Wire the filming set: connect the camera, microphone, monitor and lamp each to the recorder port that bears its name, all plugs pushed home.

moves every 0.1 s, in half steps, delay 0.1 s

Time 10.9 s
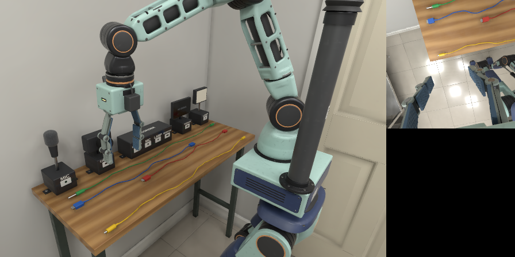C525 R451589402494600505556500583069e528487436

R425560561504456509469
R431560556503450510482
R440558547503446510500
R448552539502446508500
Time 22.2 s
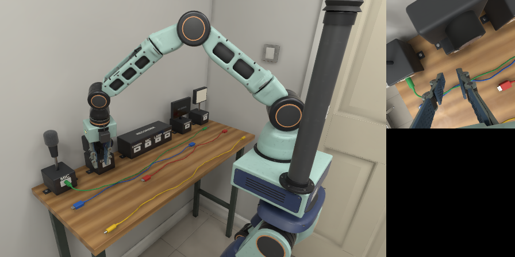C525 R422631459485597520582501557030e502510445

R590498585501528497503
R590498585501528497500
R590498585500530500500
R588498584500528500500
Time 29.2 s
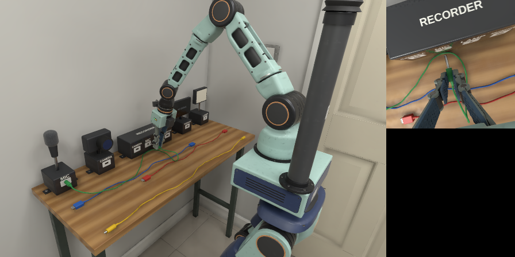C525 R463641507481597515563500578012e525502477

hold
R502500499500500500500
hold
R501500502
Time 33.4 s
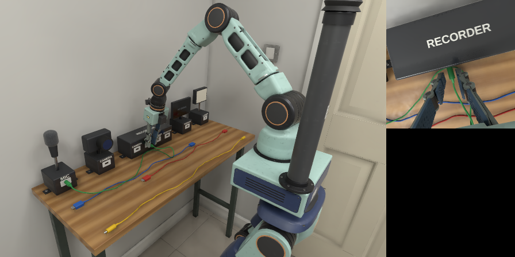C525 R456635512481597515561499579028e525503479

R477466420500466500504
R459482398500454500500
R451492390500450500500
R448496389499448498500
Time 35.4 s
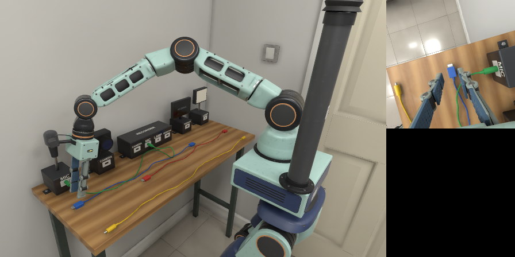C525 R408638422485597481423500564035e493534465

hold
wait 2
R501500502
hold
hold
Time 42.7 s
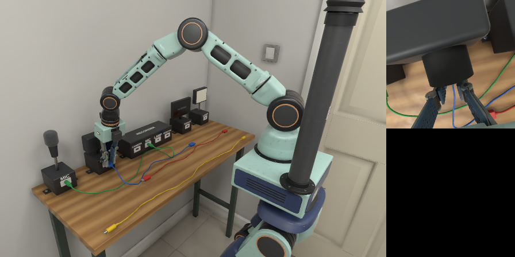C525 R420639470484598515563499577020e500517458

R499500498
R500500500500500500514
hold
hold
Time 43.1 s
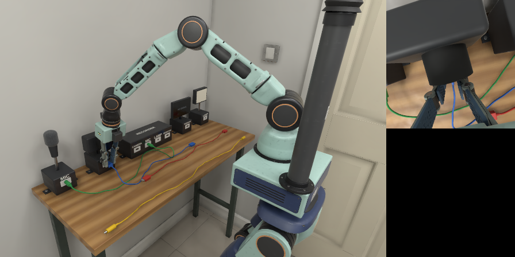C525 R420639470483597515564499577033e500516458

hold
hold
hold
R508472494
R522448494500504500500
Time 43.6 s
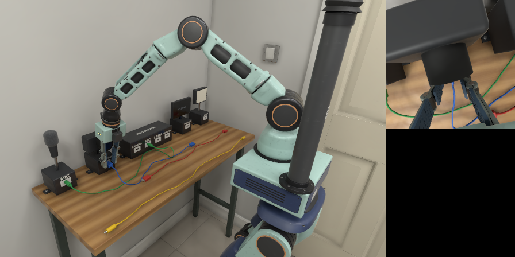C525 R421638469483597515563499577034e501514457

R550448516501520502500
R577468545500538500500
R592484562500548500500
R599494572500552500500
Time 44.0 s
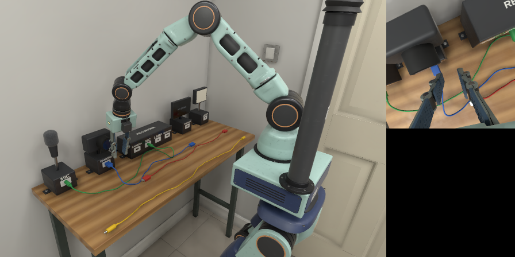C525 R436630477486597519580500560034e510503455

R599500574500552500500
R600500578500554500500
R598500577502554499500
R596502578502554499500e524486517
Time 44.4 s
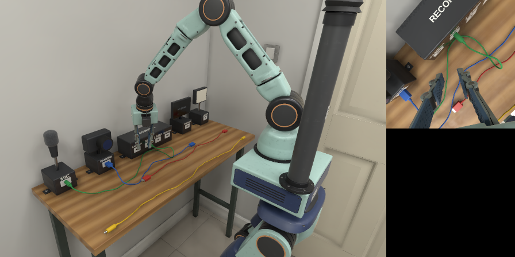C525 R457630494493597524597501524034e517497456

R594504579499552498500e521490525
R596504582499554498503e519494524
R592502580501554497500e514498524
R591502582501552497500
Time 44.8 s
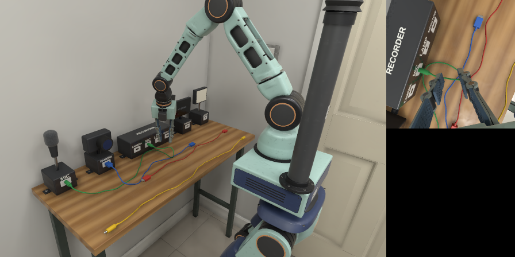C525 R478630511503597524599501483037e522496462

R588504584502552499500
R586506585502552499500
R580512577502548499500
R572520565500542500500
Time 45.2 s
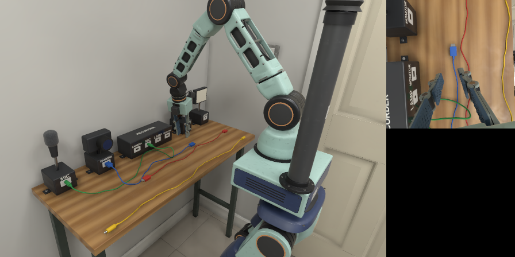C525 R496632529513597521585500447037e524498470

R545530543500526500500
R522536523502512499500
R506524508502504499500
hold
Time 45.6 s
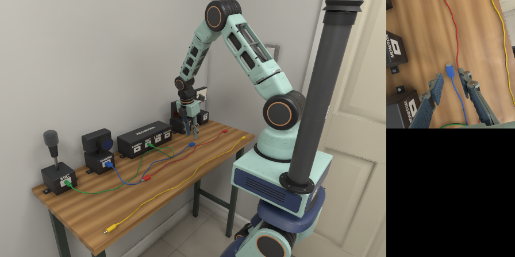C525 R503638536515597519577500436037e522503475

hold
hold
R496518502500500500494
R495534504
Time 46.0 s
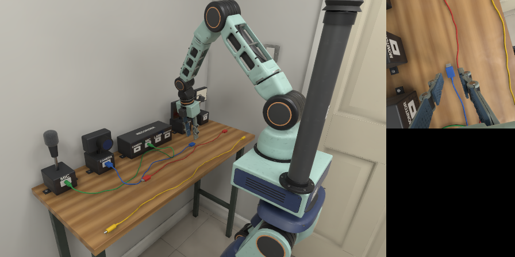C525 R503639536515597519577501436037e522503476

R495540504
R499536503500498500500
R500528500500498500500
R500520500
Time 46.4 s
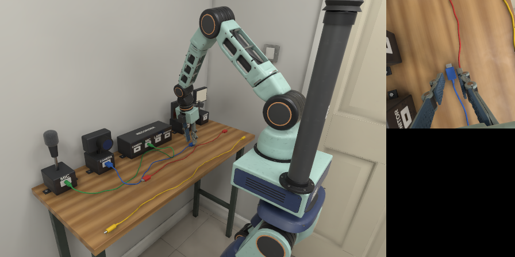C525 R502647536516597519577500437031e518509479

R500512500
R500506500
hold
R500500500500500500469
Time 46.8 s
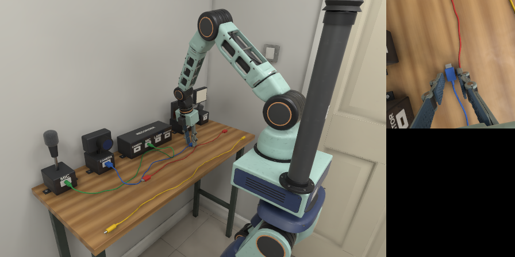C525 R502649536515597519577500437031e517510479

hold
hold
hold
hold
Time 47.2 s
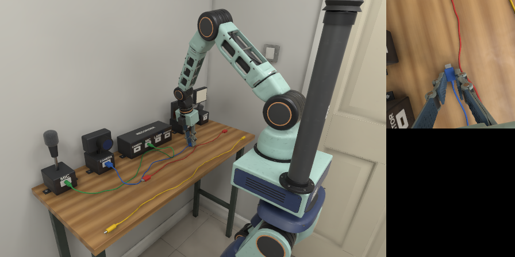C525 R502649536516597519577500437020e517510479

hold
hold
hold
R497472499500496500500
R496444497500490500500
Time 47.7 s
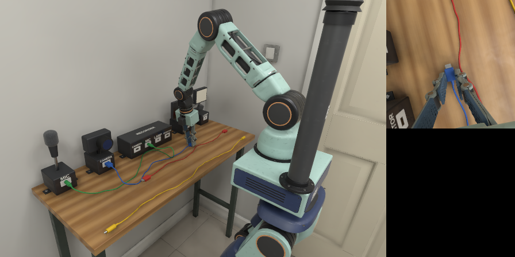C525 R502648536516597519578500437020e518508478

R492432493500470500500
R488438490500448500500e552450484
R485452487500438500500
R484466486497434499500
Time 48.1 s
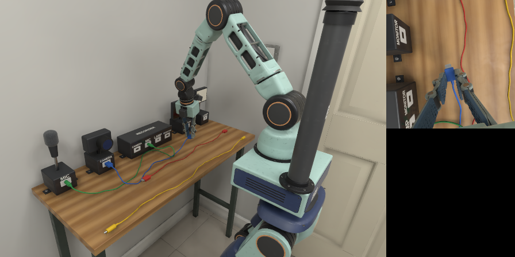C525 R500634535509597523592501461020e528498474

R480478481497432499500
R474484475500432500500
R460486464500430500500
R446490453498432501500
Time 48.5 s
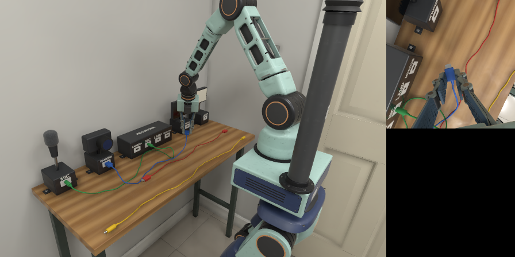C525 R495630530497597525599500512020e536493473

R431498436498436501500
R419504424500444500500
R413508418500456500500
R411512419500464500500
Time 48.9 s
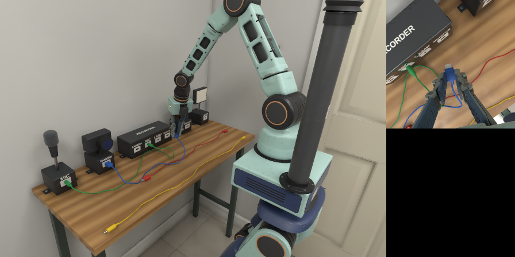C525 R479629515487597521584499555020e534493471

R412514420500468500500
R412518425500470500500e456522492
R416526447500476500500
R422534476498484501500
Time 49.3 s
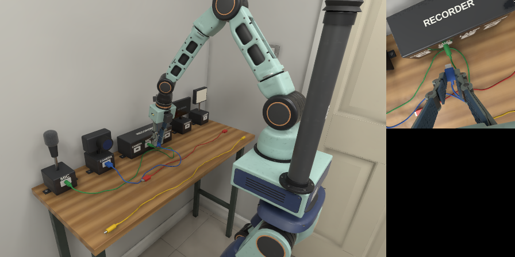C525 R460633498483597518568498573020e523498469

R439536498499490503500
R460530513
R484516512
R496504506
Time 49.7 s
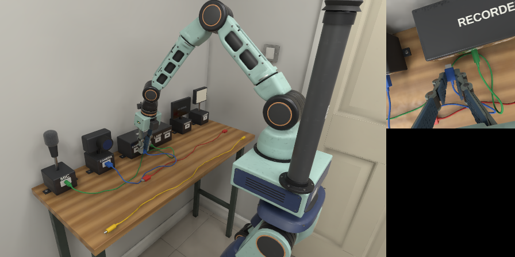C525 R448640498482597516564499577020e516506472

hold
hold
hold
hold
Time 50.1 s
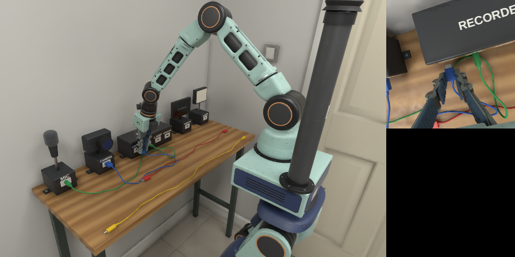C525 R448640498481597516564499577020e517505472

hold
R496500502499498498500
R494500505501496497500
R493500508
R494500505
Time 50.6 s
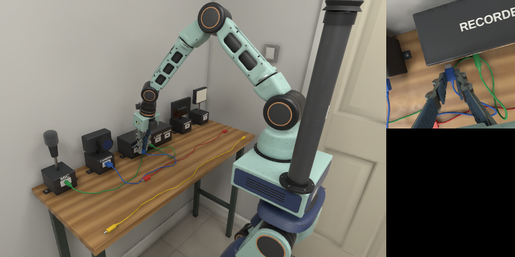C525 R447640499482597516563498578020e516506473

R494500505
R492500506
R491500509
R491500509
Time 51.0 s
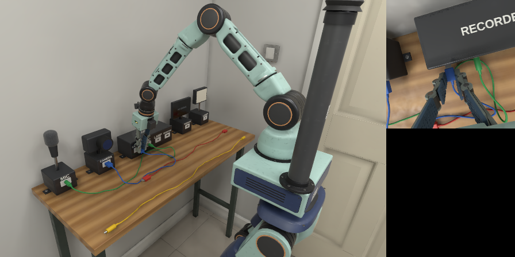C525 R446640500483597516563498578020e516507474

R487500511
R486500511
R484498512501500502500
R480498514
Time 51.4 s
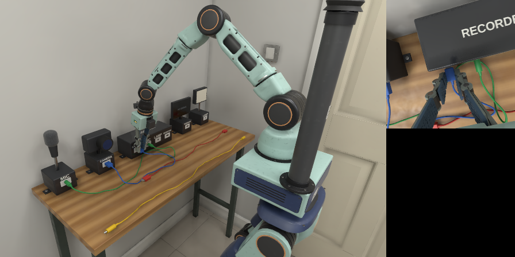C525 R446640501484597515562498578020e516508475

R479498517
R483496515
R483496515502500504500
hold
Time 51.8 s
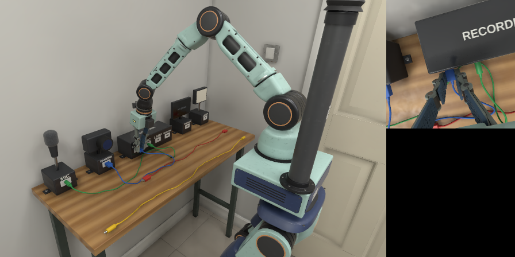C525 R445639501485598515562498578020e515509476

hold
R492498506
R499500498
R501498497
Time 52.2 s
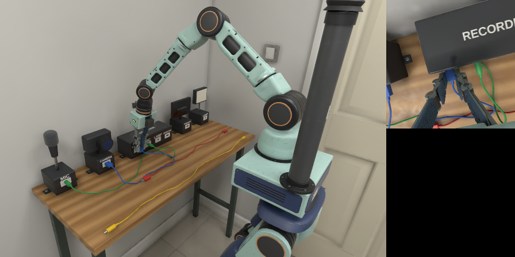C525 R445640501484598515562498578020e516508475

R499498498501500502514
hold
hold
hold
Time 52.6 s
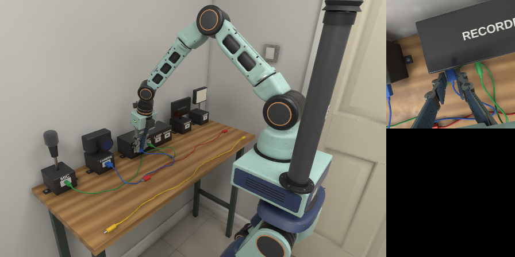C525 R445639501482597516562499578032e516508475

hold
hold
R509474496
R522450494500504500500
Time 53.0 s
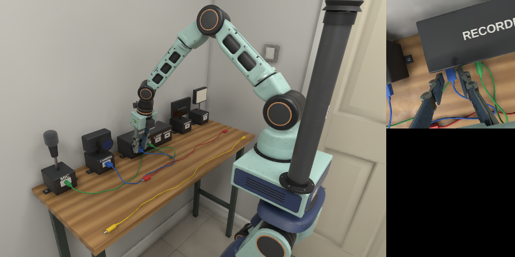C525 R446637501483597516562499578034e517506474

R548450517500516500500
R575470544499528498500
R589486564497536499500
R596496573500542500500
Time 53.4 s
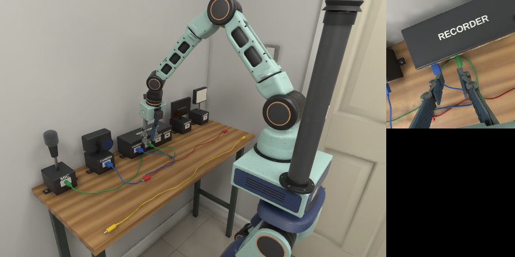C525 R460630508486597518576499565034e526498473

R597502575500542500500
R597504575500542500500
R598502577500542500500
R599502576500542500500e531498523
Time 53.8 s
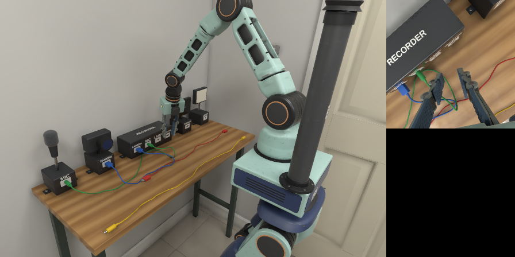C525 R481630525491597522592500538034e533496475

R597502575502542499500e529500524
R597502575501544497500
R594502574499542498500
R597502575500542500500
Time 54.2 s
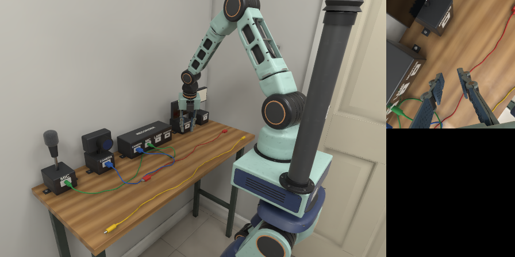C525 R502631542499597523600499507034e539496481

R597502575502542499500
R599502574502542499500
R597502575502542499500
R598502577502542499500
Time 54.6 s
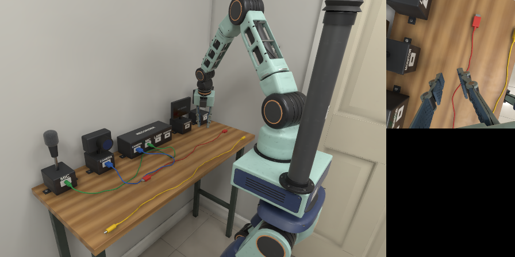C525 R523631558506597523597500475034e544499488

R597502575500542500500
R594502574501540502500
R589508568502538499500
R575518557502532499503e519536540
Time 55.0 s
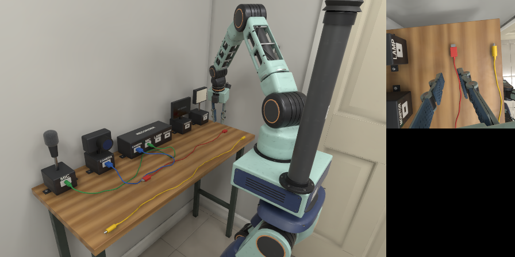C525 R544632574512597520585500447034e549505497

R547530537502522499500e514534533
R525536519502510499500
R507524505
hold
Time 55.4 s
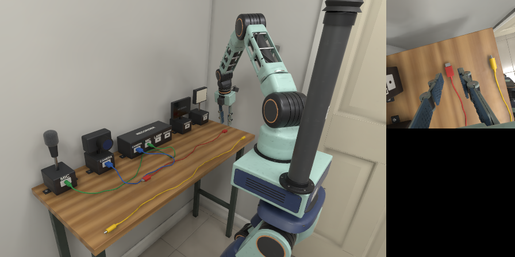C525 R551638580515597518579500438037e551511503

hold
hold
R500500500
R500500500500502500500
hold
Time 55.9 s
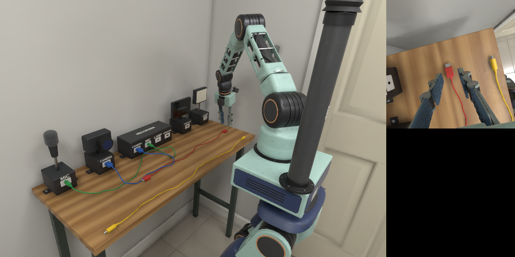C525 R551638580515597519579500438037e551511502

R500500500500500500500
hold
R498502501500500500496
R497518504500498500500
R496536506
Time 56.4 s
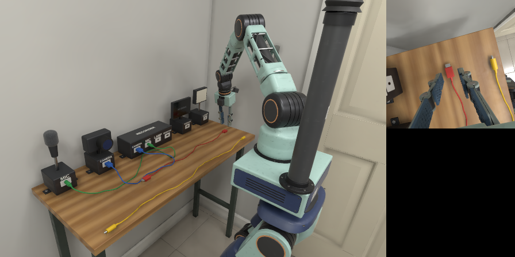C525 R550640580515597519579500438033e551512503

R496544506
R497542504
R498532501
R500524500
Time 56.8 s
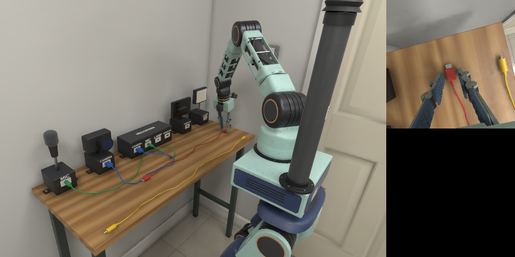C525 R550648581515597519579500439033e549518507

R498514501
R499508498
hold
R500502500500498500500
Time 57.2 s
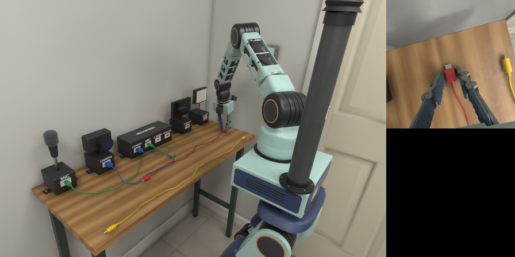C525 R550650581515597519579500439033e549519507

R500502500500498500490
R500502500500500500490
R499502498500500500490
R499502498500500500490
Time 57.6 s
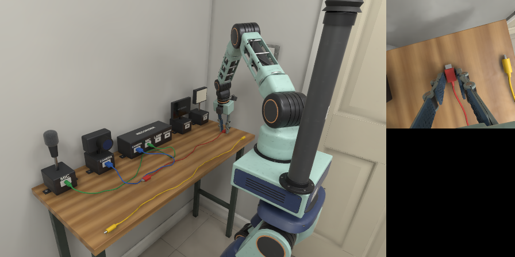C525 R550650581515597519579500439023e549519507

R500502500500500500490
R500502500500500500490
R500502500500500500490
R500502500500500500490
